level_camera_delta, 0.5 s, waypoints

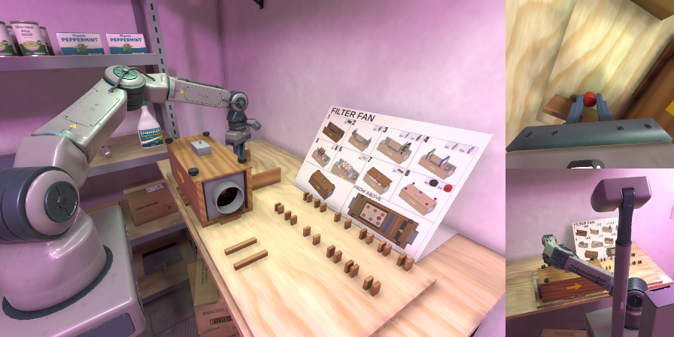R -64 357 857, 0 100 0, -49 0 -87, 23. Base. Camera 416, -2 42 91, 100 4 0

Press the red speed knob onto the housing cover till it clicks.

R489337481499442500477 B500500500
